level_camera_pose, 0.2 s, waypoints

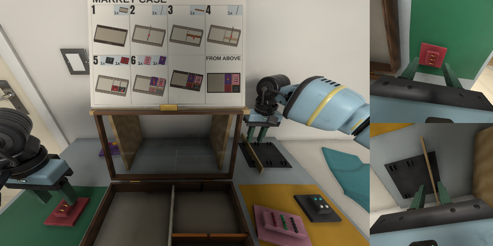R 273 337 420, 0 100 1, -100 0 2, 31. L -322 347 191, -1 100 0, -100 -1 5, 60. Base. Head 0 32. Camera 416, 0 53 85, 100 0 0
R568584355500600501400500502031 L419587298499600500400499505060 B500500500 E500500

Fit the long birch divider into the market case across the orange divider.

R568592355499600501400499503031
